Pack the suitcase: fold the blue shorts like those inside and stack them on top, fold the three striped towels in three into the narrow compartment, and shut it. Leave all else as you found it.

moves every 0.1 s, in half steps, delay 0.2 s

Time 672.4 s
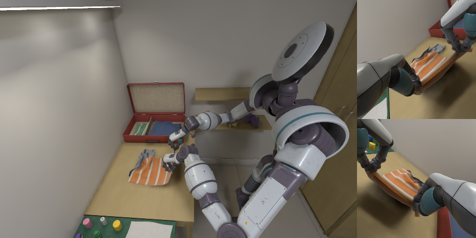C534 R485730479491600499401491496000t519549653i530557653m506564655e605708546 L477729431492600503594509467000t521451653i531440654m506437654e545691312

R536546502501500494500 L538546496497500493500
R538546502 L537546498497500495500e517512496
R538546502501500496500 L540546497497500495500e518512494
R537544500499500496500 L538544496e520514494
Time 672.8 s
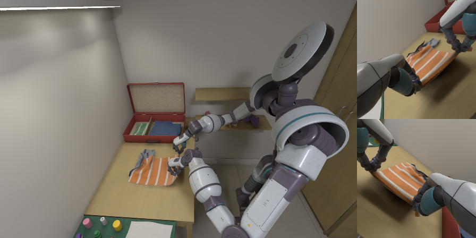C534 R494741479496600500400496495000t519549653i530557653m506564655e615709547 L486741431496600502594504467000t521451653i531440654m506437654e551696311

R535540500499500494500 L536542496497500495500
R530534503 L531536497
R522526503 L523526497498500498500
R516520502500502498500 L517520498
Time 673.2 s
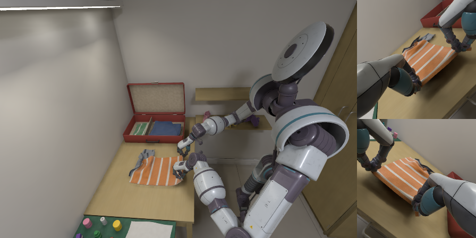C534 R501748479499600499400499495000t519549653i530557653m506564655e620710547 L493748430498600501594502466000t521451653i531440654m506437654e554698310

R510510502 L509510496
L503506497
hold
hold
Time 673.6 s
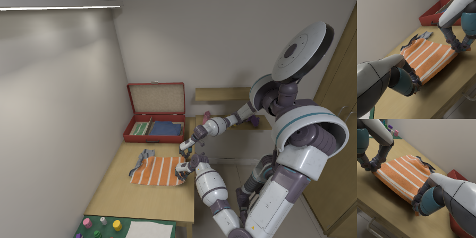C534 R504751478499600499400499496000t519549653i530557653m506564655e624710547 L496751430499600501594501466000t521451653i531440654m506437654e557700310

hold
R493496503502500498500 L495494497498500498500
R485488503 L488488497
R476482505500500498500 L478482499498498498500
R470480506 L472480498
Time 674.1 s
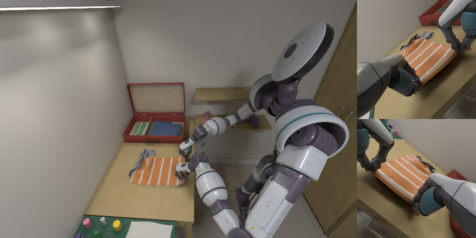C534 R503751478500600500400500495000t519549653i530557653m506564655e622710547 L496750430500600500594500466000t521451653i531440654m506437654e555699311

R464476504501498496500 L467476499498498498500
R462476504501498496500 L465478500499498496500
R458482505 L459482499498498498500
R456488506500500498500 L457490499e475486511
